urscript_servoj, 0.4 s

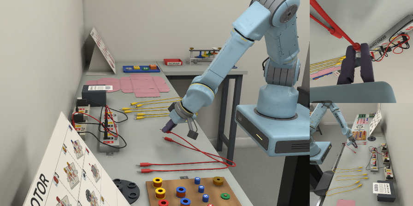R joints -56 48 -39 126 50 -8 40, 523 116 66, 51 -32 -80, 75 63 22, 11. Torso joints 529. Base. Camera 711 1104 511, -14 -93 -33, -99 14 2
servoj([-0.9807, 0.8402, -0.6832, 2.1975, 0.8675, -0.1336, 0.6936])
rq_move(217)
set_torso([0.529])
set_base([0.000, 0.000, 0.0000])

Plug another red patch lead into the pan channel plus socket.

servoj([-0.7397, 0.6249, -0.4415, 2.1836, 1.0500, -0.3061, 1.1471])
rq_move(255)
